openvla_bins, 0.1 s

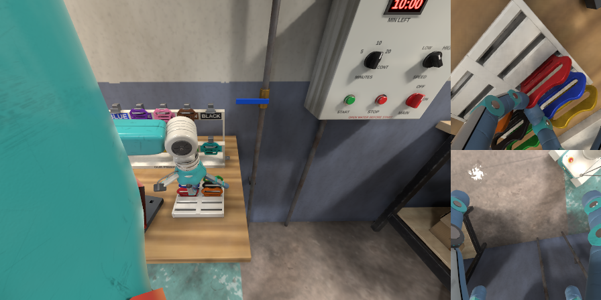R 503 -53 -39, 0 82 57, -58 -47 67, 126, tips 0 -73 123, 72 0 123, 0 72 123, -72 0 123. L -95 119 521, 0 69 72, -100 0 0, 126, tips 0 101 103, 5 0 123, 0 -98 106, -7 0 123. Base. Head 55 35. Camera 455, 0 -82 -57

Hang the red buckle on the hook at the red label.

128 128 128 128 128 128 255 128 128 128 128 128 128 128 128 128 128 128 128 128 125 126 128 128 128 255 128 128 128 128 128 128 128 128 128 128 128 128 128 128 128 128 128
